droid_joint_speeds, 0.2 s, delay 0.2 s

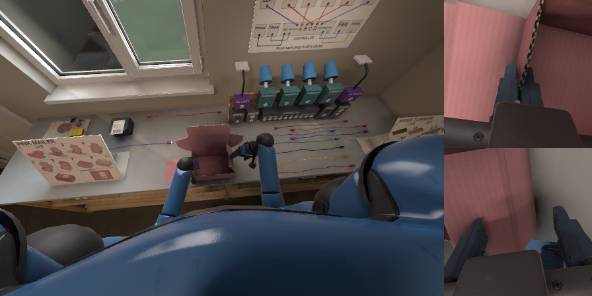R joints 7 -5 112 25 -99 3, 430 -162 131, 15 40 -90, -3 -91 -41, 78. L joints -19 -6 97 -6 -69 19, 462 109 39, 38 -2 -92, -3 -100 1, 6. Torso joints 759. Base. Camera 94 -10 887, 48 -8 -88, -16 -99 0

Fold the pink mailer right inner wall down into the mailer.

[-0.60, 0.06, 0.03, -0.70, 0.19, 0.31, 0.17, 0.01, 0.01, -0.01, 0.01, 0.00, -0.01, 1.00, 0.000, 0.000, 0.000, 0.00]
